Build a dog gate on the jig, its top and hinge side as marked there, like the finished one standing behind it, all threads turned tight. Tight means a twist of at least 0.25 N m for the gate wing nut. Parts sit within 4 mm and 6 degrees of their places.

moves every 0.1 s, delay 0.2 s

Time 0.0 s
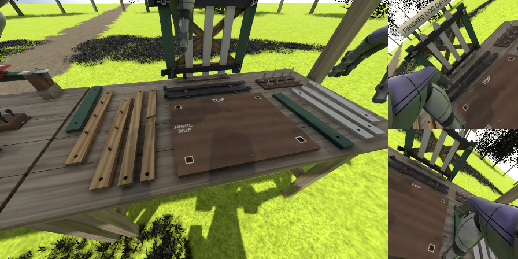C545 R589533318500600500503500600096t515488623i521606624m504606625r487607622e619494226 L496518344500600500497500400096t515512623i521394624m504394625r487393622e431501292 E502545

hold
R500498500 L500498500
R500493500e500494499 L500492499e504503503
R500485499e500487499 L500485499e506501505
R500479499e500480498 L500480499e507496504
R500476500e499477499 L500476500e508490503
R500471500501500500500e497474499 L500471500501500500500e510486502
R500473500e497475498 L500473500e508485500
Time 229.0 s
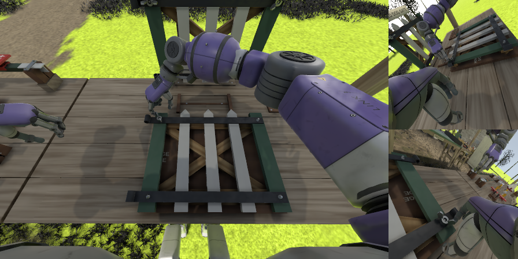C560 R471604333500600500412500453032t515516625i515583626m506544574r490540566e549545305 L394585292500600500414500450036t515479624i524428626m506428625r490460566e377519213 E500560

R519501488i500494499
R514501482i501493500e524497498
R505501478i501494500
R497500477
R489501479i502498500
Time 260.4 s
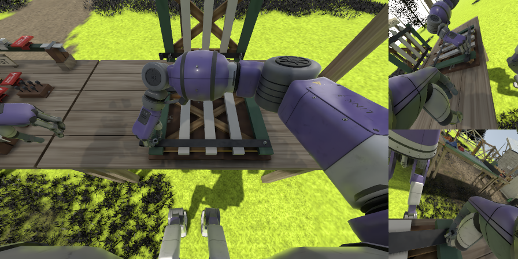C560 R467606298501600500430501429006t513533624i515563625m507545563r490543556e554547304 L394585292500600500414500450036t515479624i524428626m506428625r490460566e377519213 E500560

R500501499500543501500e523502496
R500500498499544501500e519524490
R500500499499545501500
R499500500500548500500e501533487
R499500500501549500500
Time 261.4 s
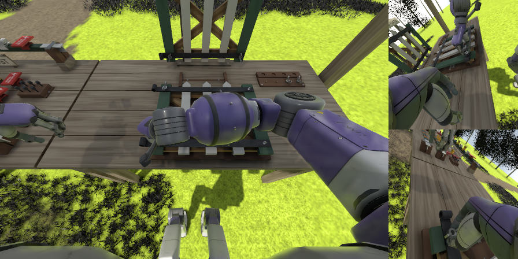C560 R466606298499600500428500569006t513533624i515563625m507545563r490543556e559565296 L394585292500600500414500450036t515479624i524428626m506428625r490460566e377519213 E500560

Rt504510497
R500498500t502505499i501496499
R499494500500501499500t499500500i500500499
R499492501t499499500i500501500e496493505
R499493501t500499500i500501500
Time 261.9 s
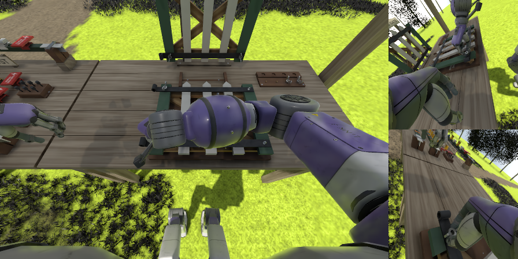C560 R466605298500600500429500570007t513532624i515563625m507545563r490543556e558565296 L394585292500600500414500450036t515479624i524428626m506428625r490460566e377519213 E500560

R505497503500495500500t500497500i500503500
R514499507500488500500t501491500i500508500m500499505r500499504
R522500508500484500500t502486500i500513500m500498507r500498506
R526500504500482500500i499512500m499499507r500498507
R525500496500482500500i499508500m499500506r500499505
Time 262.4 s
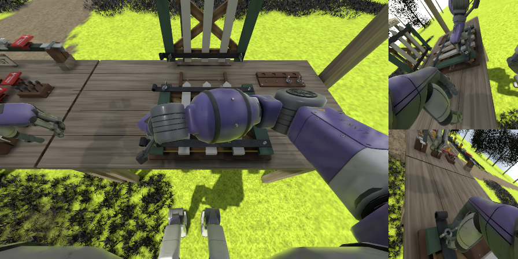C560 R470603300500600500422500562016t513526624i516570625m507544566r490542559e565560297 L394585292500600500414500450036t515479624i524428626m506428625r490460566e377519213 E500560

R521500487500483500500r500500503
R514501482500483500500i500499500m500501503r500500502
R505501481499482500500i500496500
R494501483499482499500i501494500
R486501487499482499500i502493500e486490510
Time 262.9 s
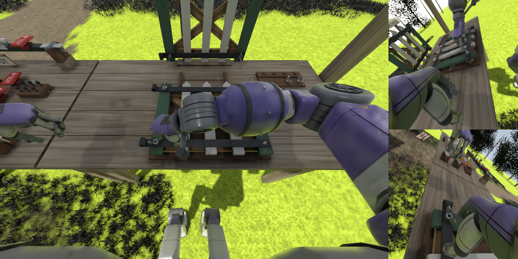C560 R479603295500600501406500535032t515517624i514584625m506544574r490540565e577555296 L394585292500600500414500450036t515479624i524428626m506428625r490460566e377519212 E500560

R480501493499481500500i503493500
R477501503500481500500
R478500513500482500500i501501501
R482500521500482500500
R491500525500483500500i500504501
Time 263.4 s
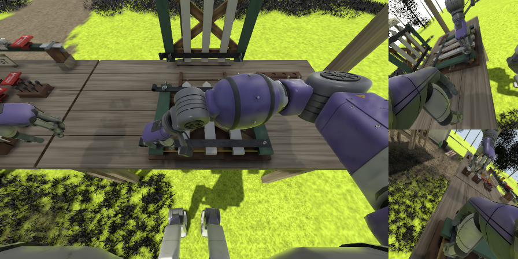C560 R471603292501600500400501502027t515516624i516574625m506544574r490540566e568550301 L394585292500600500414500450036t515479624i524428626m506428625r490460566e377519213 E500560

R498500528500482500500i499504500
R506500526500483500500i499505500
R513500523501483500500i498503500
R518500516501483500500
R521500507500482500500
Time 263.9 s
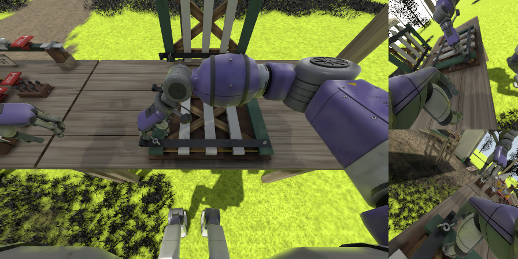C560 R469603305501600500405501470030t515517624i516580626m506544574r490540566e564547303 L394585292500600500414500450036t515479624i524428626m506428625r490460566e377519212 E500560

R520501498500482500500i499496499e506499499
R516501490500482500500i500495499
R508501484500482499500i501494499
R501501480500482499500i502495500
R491501481500482500500
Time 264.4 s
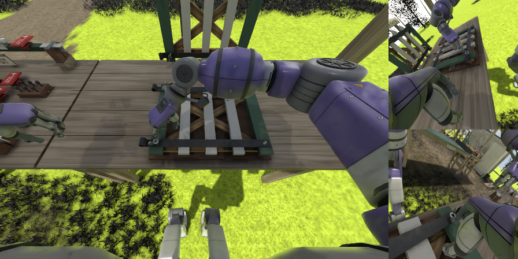C560 R478603305500600500419500442030t515517624i513580625m506544574r490540566e566547302 L394585292500600500414500450036t515479624i524428626m506428625r490460566e377519212 E500560

R483501484500482500500
R477501491500483499500i501502501
R474500499500485499500i500504501
R475500507500489500500i500505501
R479500514i499505500
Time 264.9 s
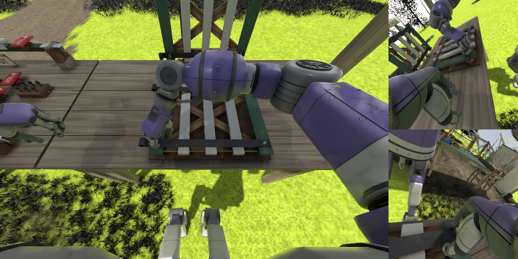C560 R471603298501600500441501419027t515517624i516574625m506544574r490540566e551549304 L394585292500600500414500450036t515479624i524428626m506428625r490460566e377519212 E500560

R487500519i499505500e480495500
R495500523i499503500e488494501
R504500523
R512500520
R518500513i499497499
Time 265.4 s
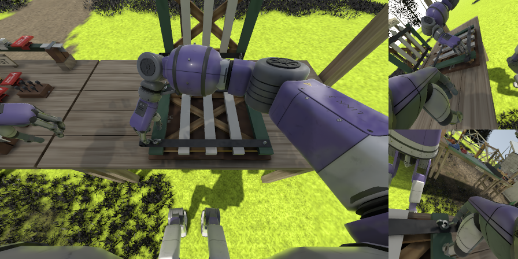C560 R464603306500600500447500415031t515517624i516582626m506544574r490540566e542547304 L394585292500600500414500450036t515479624i524428626m506428625r490460566e377519213 E500560

R523501506i499495499
R523501496i500494499
R520500488i501494500
R514500482i502494500
R506501477e513499499
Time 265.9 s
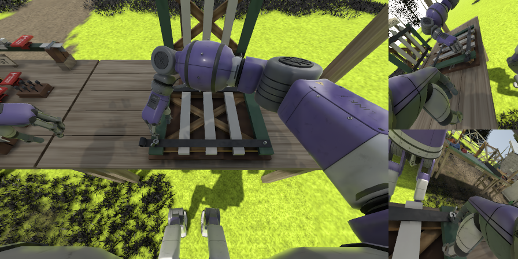C560 R474603309500600501446501416031t515517624i513580625m506544574r490540566e552548304 L394585292500600500414500450036t515479624i524428626m506428625r490460566e377519212 E500560

R497501477
R489501479i501501501
R482501486i500503501
R477501493i500505501
R477500502i500505501
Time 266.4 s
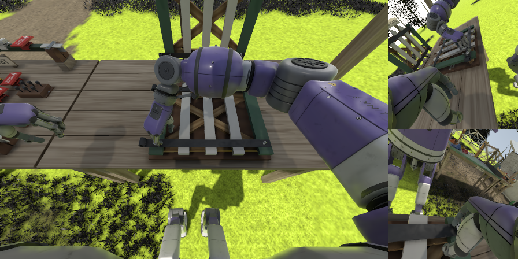C560 R474604299500600500447501415027t515517624i516573625m506544574r490540566e552548304 L394585292500600500414500450036t515479624i524428626m506428625r490460566e377519213 E500560

R480500510i499506500
R486500517i499505500
R493500522i499504500
R502500523
R510500521i499499500
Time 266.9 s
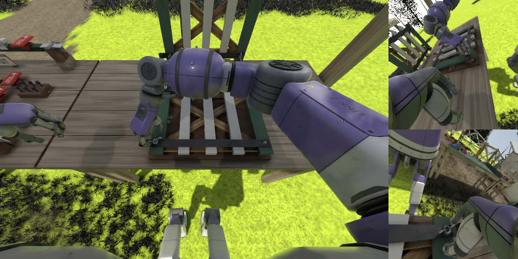C560 R464604303501600500447500415030t515517624i516580626m506544574r490540566e542549303 L394585292500600500414500450036t515479624i524428626m506428625r490460566e377519213 E500560

R517500516e511495503
R522500509i499495499
R522500499i500494499
R521500491i501493499
R516500484i501494500
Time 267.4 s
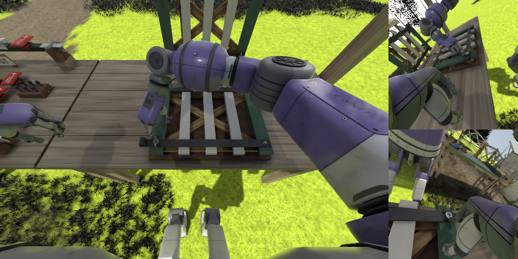C560 R471604311500600500447500415032t515517624i514582625m506544574r490540566e548547304 L394585292500600500414500450036t515479624i524428626m506428625r490460566e377519212 E500560

R509501478i502495500
R500501476
R492501478i501500501
R484501484i500503501e488499501
R479501490i500505501
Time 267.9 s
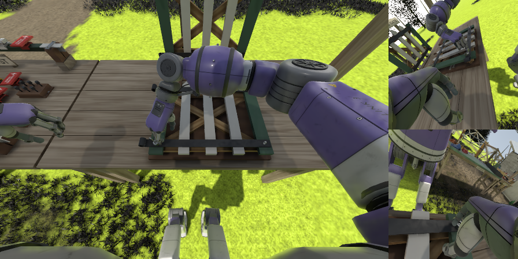C560 R476604302500600501446501416027t515516624i515573625m506544574r490540566e555549303 L394585292500600500414500450036t515479624i524428626m506428625r490460566e377519212 E500560

R478500500i500507501
R480500509i499509500
R486500511i499509500
R492500507i498508500
Ri497506500
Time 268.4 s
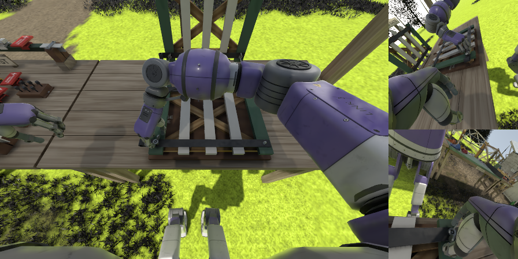C560 R467604300501600500447500415028t515517624i517575625m506544574r490540566e545549304 L394585292500600500414500450036t515479624i524428626m506428625r490460566e377519213 E500560

Ri497503500
Ri497501500
Ri498499500
hold
Ri499498499
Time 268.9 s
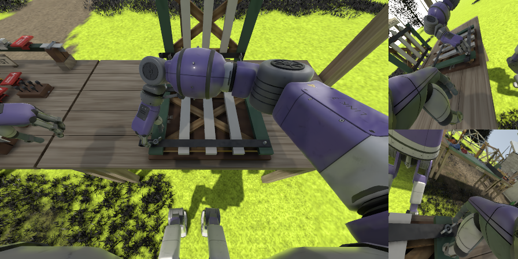C560 R466604301501600500447500415031t515517624i515582626m506544574r490540566e545549303 L394585292500600500414500450036t515479624i524428626m506428625r490460566e377519213 E500560

Ri499501499
R499500499500498500500t500505500i500501500
R500501495500495500500t500503500i500499500
R501502493500493500500t500507499i501490499m500500499r500500499
R501502493500493500500t501517497i502479497m500500497r500500497
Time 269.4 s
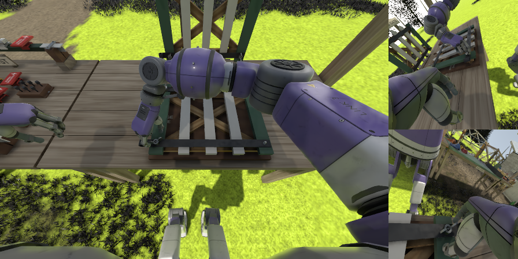C560 R466604301501600500449500414029t515519624i515582625m506544574r490540566e544549303 L394585292500600500414500450036t515479624i524428626m506428625r490460566e377519212 E500560

R501501495500495500500t503528492i504470493
Rt500498501i499502501m500500502r500500502
Ri498507503
Rt500494502i498504502m500500501r500500501
Rt501509498i501490498m500500497r500500497
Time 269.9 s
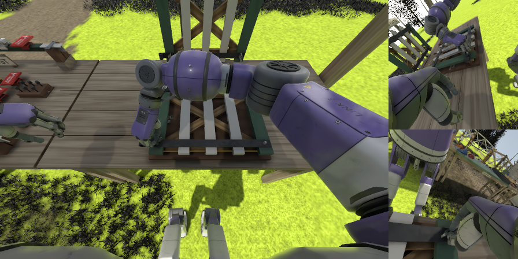C560 R466605298500600500456500410005t515534622i517564624m506544573r490540565e543549303 L394585292500600500414500450036t515479624i524428626m506428625r490460566e377519212 E500560

Rt500498501i500501501m500499500r500500501
Rm500500502r500500502
Rm500500502r500500502
hold
R500500500500509500500
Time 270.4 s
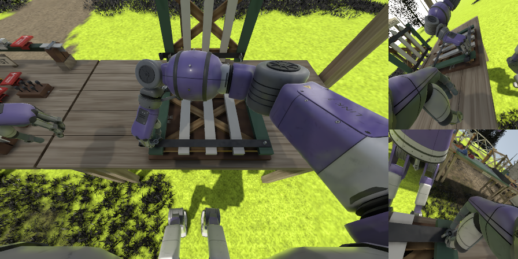C560 R466605298500600500456500410013t515527624i516566626m506543574r490540566e543549303 L394585292500600500414500450036t515479624i524428626m506428625r490460566e377519212 E500560

R500500500500522500500e522500501
R501500500500531500500
R501500500500534500500
R500500500500534501500
R500500500500534501500i499500500e525494499
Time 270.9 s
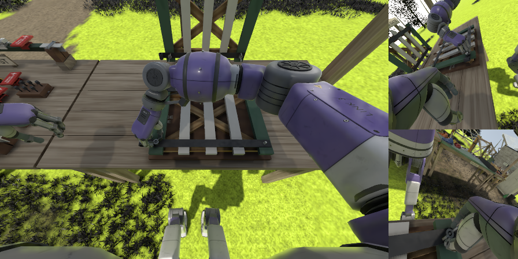C560 R466605298501600500430501429015t515526625i516567626m506544574r490540566e553549303 L394585292500600500414500450036t515479624i524428626m506428625r490460566e377519212 E500560

R500500500499535501500
R500500500499534500500t501501500
R500500500499531500500i499501499
R499500500500526500500
R499500500500522500500
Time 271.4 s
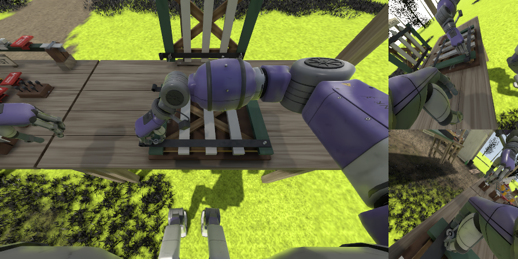C560 R466605298501600500402501482015t514525625i515567626m506544574r490540566e563547303 L394585292500600500414500450036t515479624i524428626m506428625r490460566e377519212 E500560

R500499500500519500500t503502500
R500500500500517500500
R500500500500517500500t504502499
R499499500500517501500
R499499501500517501500t505502499e498509497
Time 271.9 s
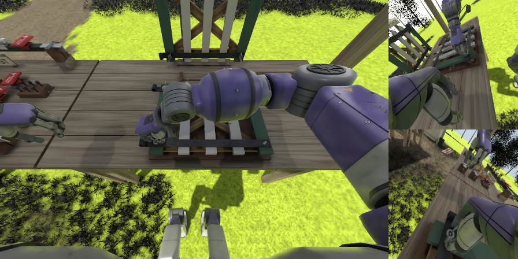C560 R467605298501600500402501518016t513525625i515568625m506544574r490540566e565551301 L394585292500600500414500450036t515479624i524428626m506428625r490460566e377519212 E500560

R500499500500517500500
R500500500500517500500t506503500
R500499500500517500500i498500501
R500499500500517500500t507503500
R500500500500517500500t508504500
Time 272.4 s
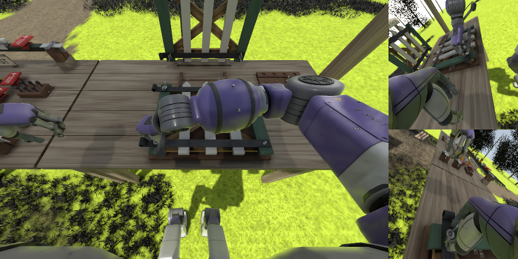C560 R466605298500600499412500547016t512525624i516568625m506544574r490540566e563557299 L394585292500600500414500450036t515479624i524428626m506428625r490460566e377519212 E500560

R500500500500517500500e489507499
R500500500500514499500t509504500
R500500501500510499500
R500500501500508500500t510505500i498499499
R500500500500507500500
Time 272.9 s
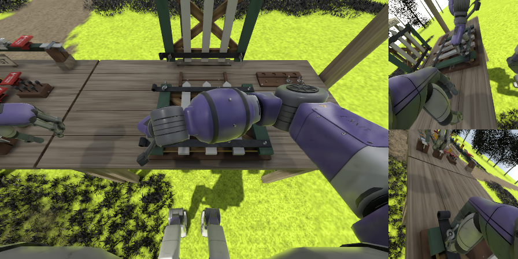C560 R466605298500600500428500569016t512525624i515568626m506543574r490540566e558560298 L394585292500600500414500450036t515479624i524428626m506428625r490460566e377519212 E500560

R500500500500506500500t512506499
R500500501500507500500
R500500500500507499500t513506499
R500500500500507499500
R500500500500507500500t514506499
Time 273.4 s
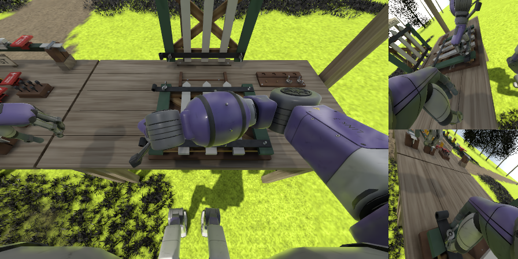C560 R466605298499600499435500576016t512525624i515568625m506543574r490540566e556562298 L394585292500600500414500450036t515479624i524428626m506428625r490460566e377519212 E500560

R500500500500507500500
R500500500500507500500t515506499
R500500501500507500500
R500500500500507500500t516507498
R500500500501507500500
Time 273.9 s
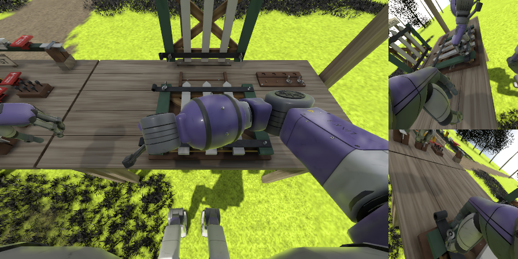C560 R466605298500600499442500582016t512525624i515568625m506543574r490540566e554563297 L394585292500600500414500450036t515479624i524428626m506428625r490460566e377519212 E500560

R500500500500500500500t517507498
Ri497498499
Rt517507498
Rt517507498
hold
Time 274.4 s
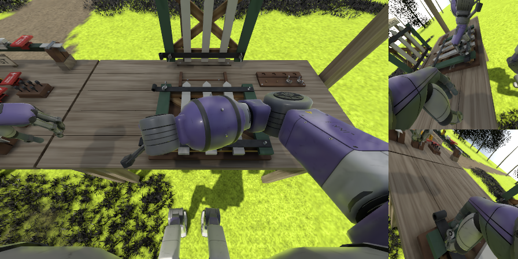C560 R466605298500600499443500582016t513525624i515568625m506543574r490540566e554564297 L394585292500600500414500450036t515479624i524428626m506428625r490460566e377519212 E500560

R500500500500501500500t518506499i498499500
R500500500500499500500
R500500500500495500500t518506498i497500499
R499500500500490500500t518506498i498500500
R499500500500487500500i498500500
R499499499500485500500
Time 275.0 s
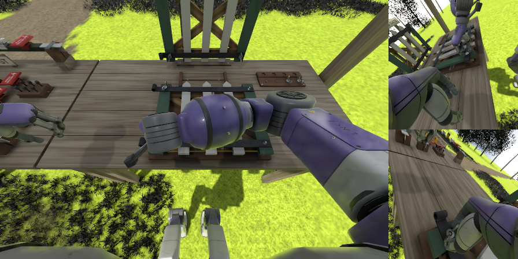C560 R467605298500600499433500574016t517525624i515568625m506543574r490540566e556562297 L394585292500600500414500450036t515479624i524428626m506428625r490460566e377519212 E500560

R498498499500484500500
R498489498500487501500t511505498e506486506
R498477498499493501500t508504499i498501500e502482508
R498473498t507504499i499501500
R498479499500499500500t500503500i500501500
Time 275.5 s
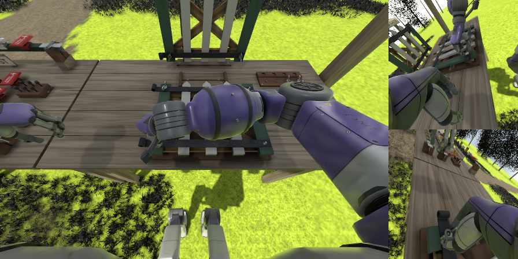C560 R467600298500600499419500559015t526526624i514569626m506543574r490540566e561556300 L394585292500600500414500450036t515479624i524428626m506428625r490460566e377519212 E500560

R499489500t490497501i501500500
R500495501t487496501
hold
Rt495498500
hold
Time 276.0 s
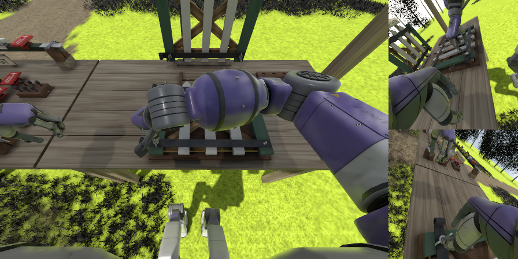C560 R466595298500600499419500558016t517526624i515569626m506543574r490540566e560553301 L394585292500600500414500450036t515479624i524428626m506428625r490460566e377519212 E500560

B501498500
B503494500
R501500500 B506489500
B509484500
B512480500
B515475500
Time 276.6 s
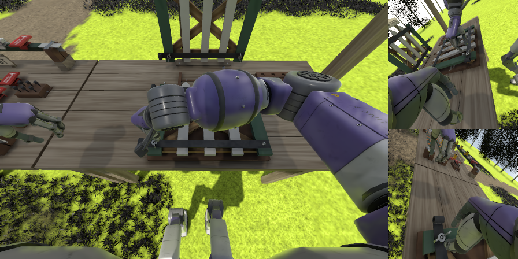C560 R466595298500600499419500558017t515525624i515569626m506543574r490540566e562553302 L394585292500600500414500450036t515479624i524428626m506428625r490460566e378519213 E500560

B517472499
B518468499
B519466500
B521463500
B521463500
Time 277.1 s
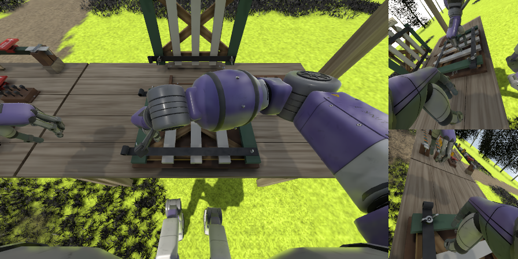C560 R467595298500600499419500558017t515525624i515569626m506543574r490540566e563553302 L394585292500600500414500450036t515479624i524428626m506428625r490460566e379519213 E500560

B522461499
B522462500
B522462500
B521463500
B519466499
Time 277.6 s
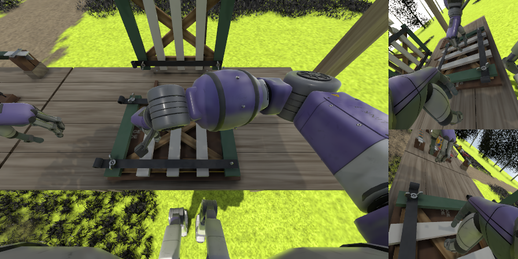C560 R466595298500600499419500558017t515525624i515569626m506543574r490540566e562553302 L394585292500600500414500450036t515479624i524428626m506428625r490460566e379519214 E500560

B518469499
B517471500
B514475500
B512479500
B509484500
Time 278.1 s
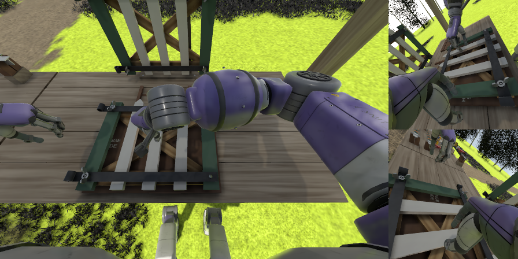C560 R466595298500600499419500558017t515525624i515569626m506543574r490540566e562553302 L394585292500600500414500450036t515479624i524428626m506428625r490460566e378519213 E500560

B506489500
B504494500
hold
hold
hold
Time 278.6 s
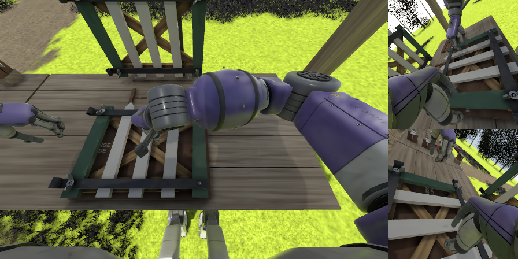C560 R466595298500600499419500558017t515525624i515569626m506543574r490540566e560553301 L394585292500600500414500450036t515479624i524428626m506428625r490460566e377519212 E500560

hold
hold
hold
hold
R511500507
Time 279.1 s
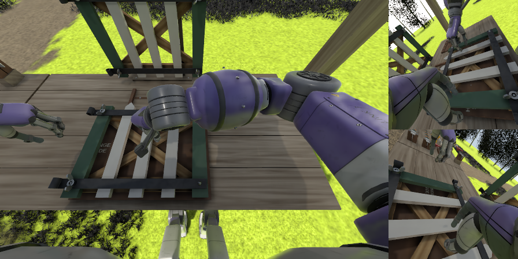C560 R466595298500600499419500558017t515525624i515569626m506543574r490540566e560553301 L394585292500600500414500450036t515479624i524428626m506428625r490460566e377519212 E500560

R525501515500501500500
R539501524500502500500
R548502530500502500500
R555502535500502500500e556486482
R557502535500502500500e553484479
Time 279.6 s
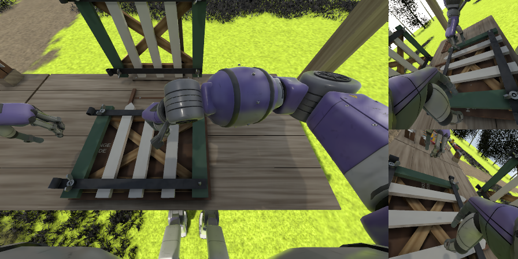C560 R478595305500600499420500560017t515525624i515569626m506543574r490540566e576551298 L394585292500600500414500450036t515479624i524428626m506428625r490460566e377519212 E500560

R558502536500502500500e549484475
R557502535500502500500e542486474
R559501537501503500500
R559503536500503499500
R559502537500503499500
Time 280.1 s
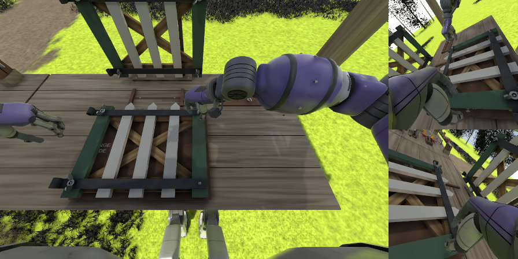C560 R508596324499600499422500563017t515525624i515569626m506543574r490540566e601544285 L394585292500600500414500450036t515479624i524428626m506428625r490460566e377519212 E500560

R559502537500502500500
R559502537501502500500
R559502537501502499500
R558502536500503499500e506495494
R556503535e502497499
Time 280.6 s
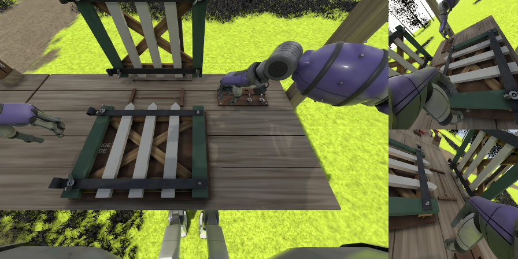C560 R539597344500600500425500566017t515525624i515569626m506543574r490540566e610540276 L394585292500600500414500450036t515479624i524428626m506428625r490460566e377519212 E500560

R555506534501502500500e498502503
R552512532501502499500
R536524522
R518534511
R506533504
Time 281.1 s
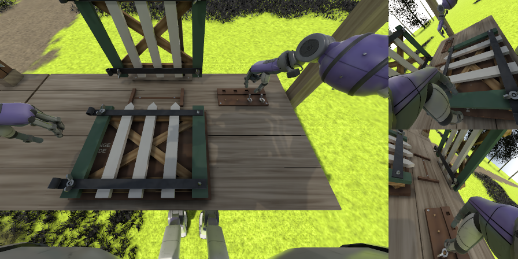C560 R567601361500600500428500569017t515525624i515569626m506543574r490540566e609542278 L394584292500600500414500450036t515479624i524428626m506428625r490460566e377518212 E500560

R501524501
R500513500
R500504500500501500500
hold
R500500500500500500500
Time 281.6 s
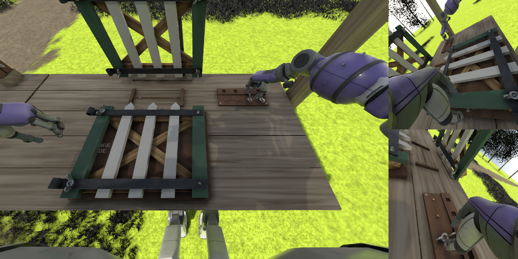C560 R570613363500600500428500569017t515525624i515569626m506543574r490540566e606547279 L394585292500600500414500450036t515479624i524428626m506428625r490460566e377518212 E500560

hold
hold
hold
R499508499
R499517499
R499520499
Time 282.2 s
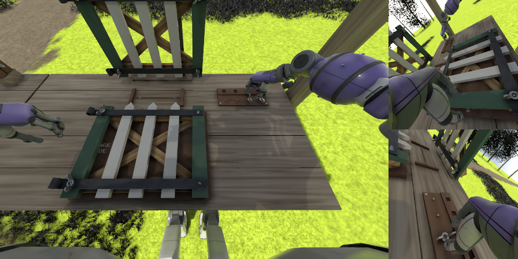C560 R570614363500600500428500569017t515525624i515569626m506543574r490540566e606548279 L394585292500600500414500450036t515479624i524428626m506428625r490460566e377519212 E500560

R499516500
R499509500
R500503500
hold
hold
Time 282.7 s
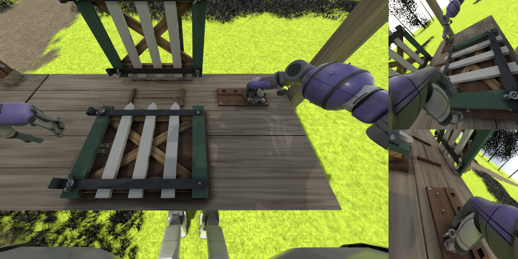C560 R570621363500600500428500569017t515525624i515569626m506543574r490540566e604551279 L394585292500600500414500450036t515479624i524428626m506428625r490460566e377519212 E500560

Rt500503500i500496500
Rt500505500i500494500
Rt500505500i500494500
Rt500505500i500494500
Rt500504500i500494500
Rt500500499i500497499
Rt500504499i501494498m500500499r500500499
